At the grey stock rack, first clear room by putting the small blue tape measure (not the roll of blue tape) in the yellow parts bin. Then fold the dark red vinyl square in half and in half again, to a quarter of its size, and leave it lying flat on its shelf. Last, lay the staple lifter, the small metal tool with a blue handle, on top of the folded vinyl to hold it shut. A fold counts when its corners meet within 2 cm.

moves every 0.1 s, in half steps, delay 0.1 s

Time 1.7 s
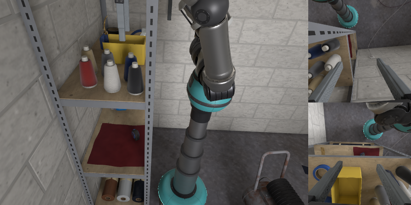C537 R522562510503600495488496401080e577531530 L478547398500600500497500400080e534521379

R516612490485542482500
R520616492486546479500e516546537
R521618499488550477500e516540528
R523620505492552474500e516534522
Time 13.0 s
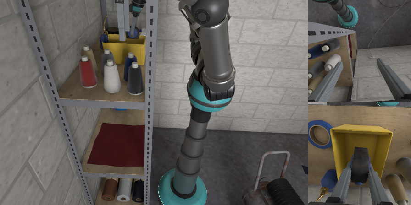C537 R472586526477597503491501400032e549540540 L478547398500600500497500400080e534521379

R481572500499496497500
R483574501
R487572502500498500500
R489564501
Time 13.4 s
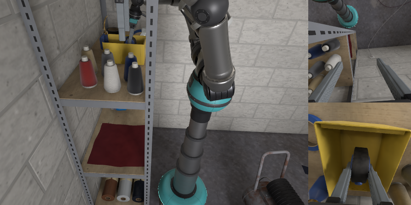C537 R467602526479598501493500400032e545545542 L478547398500600500497500400080e534521379

R492552499
R494542500
R496522501
R500506500
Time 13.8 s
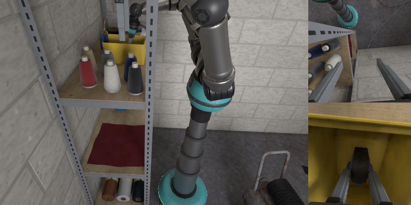C537 R465614526479598501494500400032e542548544 L478547398500600500497500400080e534521379

hold
hold
hold
R500502500
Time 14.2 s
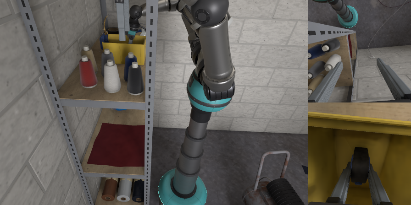C537 R465615526479598501494500400032e542549544 L478547398500600500497500400080e534521379

R500506500
R501510498
R500510500
R500510500
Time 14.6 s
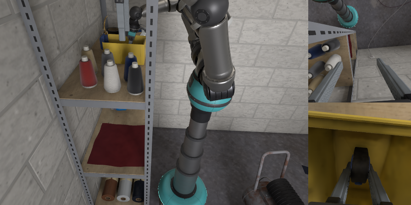C537 R465617526479598501494500400032e541549544 L478547398500600500497500400080e534521379

R500498500
hold
hold
hold
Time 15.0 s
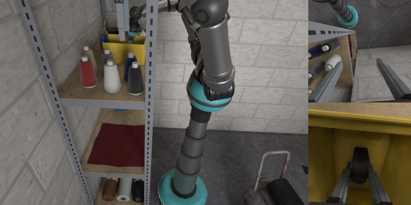C537 R465617526479598501494500400032e541549544 L478547398500600500497500400080e534521379

hold
hold
R500500500500500500518
hold
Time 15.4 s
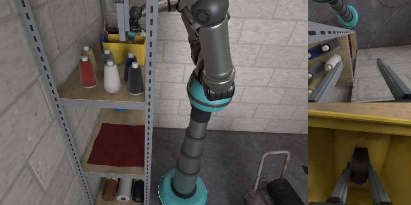C537 R465617526479598501494500400032e541549544 L478547398500600500497500400080e534521379

R502500501
hold
hold
hold
R504484499 L507492490499502508500
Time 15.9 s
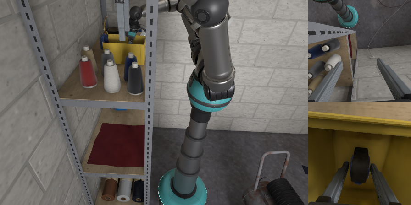C537 R465617526479598501494500400050e541549544 L478547398500600500497500400080e534521379

R509454499 L517476472497504522500e544498455
R518422497 L529468457494506532500e549510425
R525404495500502500500 L530472451495502534500e536526409
R527396494499504497500 L520494450502490534500e524546394
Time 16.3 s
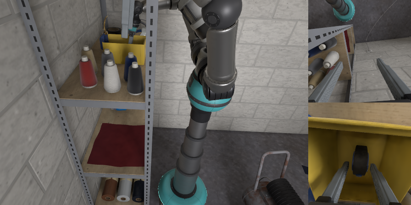C537 R467607526479598501494500400050e544547544 L481543393486599498494497400080e541521370

R534392492499506497500 L511528445511474531500e518568386
R553402486495514496500 L501566452522460517500e502582396
R578420473491526495500 L491596470530452499500e474586416
R594454469487536494500 L476612488533450483500e465576440
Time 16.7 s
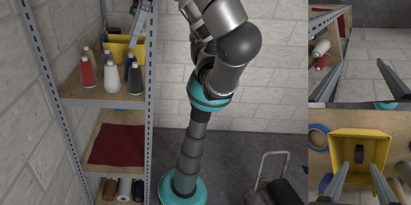C537 R476585524480598500488498401050e551540540 L484548382466594501512505401080e544535347

R605492469484546491500 L468618500533448475500
R609526474481552488500 L468616509531450470500
R606552484482556486500 L471614512526452466500
R592566494484554484500 L469614513522452463500e465528497
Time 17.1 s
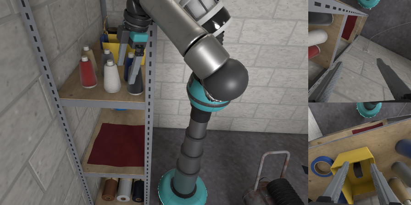C537 R498581517485599495458489410050e566543543 L478573381479597512550522416080e537549337

R577572502487550483500e552564529 L464614514521452461500e461524504
R565572508488544484500e548558520 L463610516520454458500e452522512
R555568511490540486500e552546508 L463610516516456457500e440528516
R549568516492538487500e559526494 L465604516511458459500e434536521
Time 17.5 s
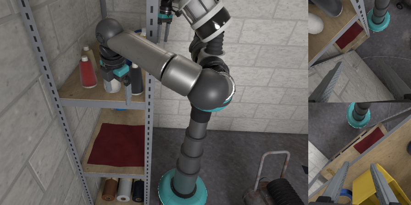C537 R515596518493599489427488433050e578557550 L471598384502597525581512443080e528555338

R550572520492538487500e565512481 L467596517507462460500
R551578525492540485500e563502474 L472580516505468466500
R550582529493542483500e553494471 L477564514503476472500e450538524
R543578529494538486500 L485544508502484482500e466538514
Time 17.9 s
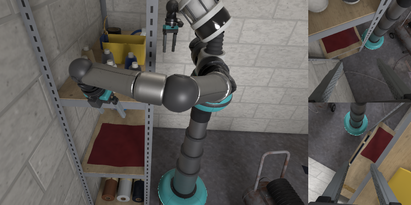C537 R526611522499599484409492458050e592560546 L464619387523591534594488469080e514561344

R536566526497532489500 L493520502
R525544519499522491500 L500502500500498500500
R514520509
hold
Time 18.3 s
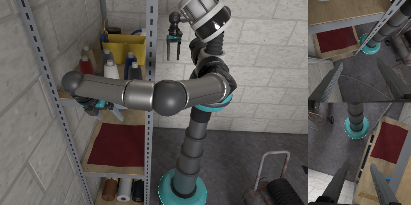C537 R533625527504598479402500481050e599559542 L463625388528589536595480476080e510566346

R498500499
hold
hold
hold
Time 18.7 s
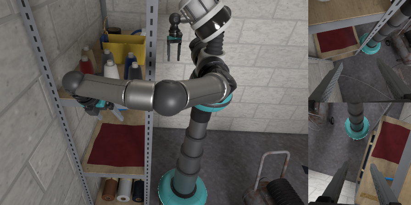C537 R534626527504598480402500482050e599559542 L463625388528589536595480476080e510566346

R500504500 L500504500
R500510500e497510501 L500512500e497512501
R500518500e497520501 L500520500e497520501
R500526500e500528500 L500526500e499528502
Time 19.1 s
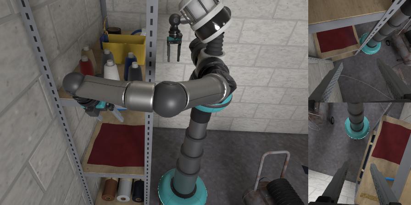C537 R534628527504598480402500482050e599560542 L463627388528589536595480476080e510567346

R500532500e500534500 L500532500e499534502
R500540500e498538499 L500540500e499540502
R500546500e497542501 L500546500e497544501
R500552500e497542501 L500552500e498546499
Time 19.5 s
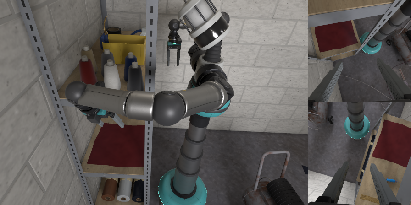C537 R534636527504598480402500482050e599567542 L463635388528589536595480476080e510575346

R500548500e497542501 L500548500e498544499
R500542500e499542502 L500542500e500542500
R500540500e500540500 L500538500e499540502
R500540500e500540500 L500540500e499542502
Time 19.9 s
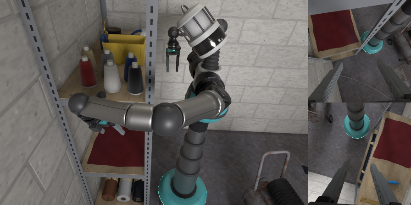C537 R534646527504598480402500482050e598577542 L463645388528589536595480476080e510584346

R500540500e500542500 L500540500e499542502
R500542500e500544500 L500542500e500542500
R500544500e500542500 L500544500e500542500
R500540500e500542500 L500542500e500542500
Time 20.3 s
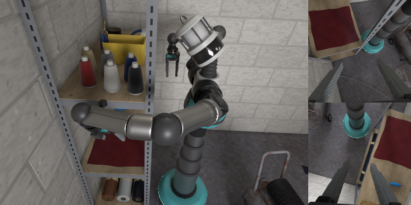C537 R534655527504598480402500482050e598586542 L463654388528589536595480476080e510593346

R500540500e500542500 L500542500e500542500
R500540500e500542500 L500540500e500542500
R500544500e500542500 L500542500e500542500
R500542500e500542500 L500540500e500542500
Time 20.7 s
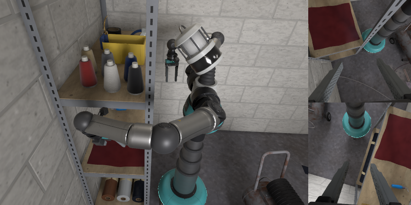C537 R534664527504598480402500482050e598595542 L463663388528589536595480476080e510603346

R500542500e500542500 L500542500e500542500
R500540500e500542500 L500542500e500542500
R500542500e500542500 L500542500e500542500
R500540500e500542500 L500540500e500542500
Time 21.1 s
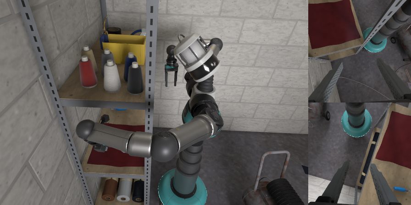C537 R534674527504598480402500482050e598604542 L463673388528589536595480476080e510612346

R500542500e500542500 L500542500e500542500
R500542500e500542500 L500542500e500542500
R500542500e500542500 L500542500e500542500
R500540500e500542500 L500540500e500542500
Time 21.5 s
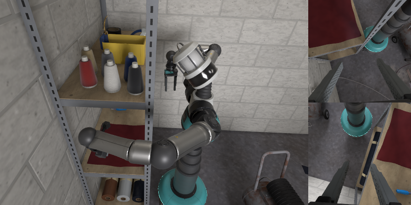C537 R534683527504598480402500482050e598614542 L463682388528589536595480476080e510621346

R500542500e500542500 L500542500e500542500
R500542500e500542500 L500542500e500542500
R500540500e500542500 L500540500e500540500
R500540500e500540500 L500540500e500540500
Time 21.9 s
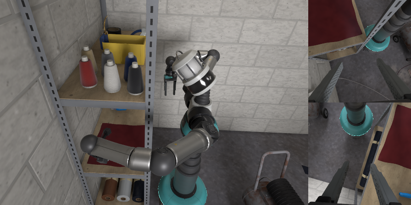C537 R534692527504598480402500482050e598623542 L463691388528589536595480476080e510631346

R500540500e500540500 L500540500e499540502
R500542500e500540500 L500542500e500542500
R502540501e500540500 L500540500e500540500
R502536501e500538500 L500536500e500538500
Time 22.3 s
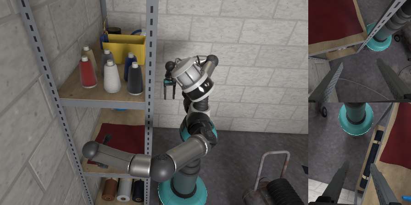C537 R534701527504598480402500482050e598632542 L463700388528589536595480476080e510639346

R500528500e501536498 L500528500e499534502
R500520500e501530498 L500522500e501528503
R500514500e500518500 L500514500e499516502
Re500506500
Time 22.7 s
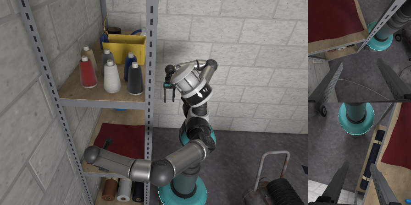C537 R534707527504598480402500482050e599640542 L463706388528589536595480476080e510647346

hold
hold
R486526498507500490500 L500526513500488487500
R472552495514500482500 L500552525498476474500
R456570488515498480500 L498570533497466463500
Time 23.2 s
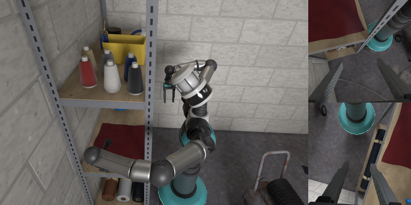C537 R533709527507598482402503482050e595640544 L463708389530588537595477479080e509648347

R449574477516494484500 L505572535498460460500
R441574462514492490500 L514574534499456458500
R434574449509492497514 L521572534500452456484
R432568438505490504500 L528568532500452454500
